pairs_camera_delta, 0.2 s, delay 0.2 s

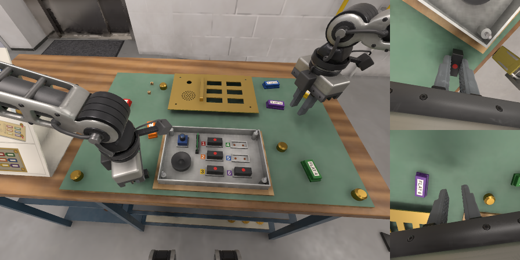R 284 -64 499, 0 60 80, 30 77 -57, 23. L -135 105 442, 0 59 80, 29 77 -57, 15. Base. Head 0 53. Camera 450, 0 -60 -80

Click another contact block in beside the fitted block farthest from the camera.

R: position x=+0 y=+0 z=+0 | L: position x=+0 y=-6 z=-8 grip=-15 | base forward=+0 left=+0 turn_left=+0.0
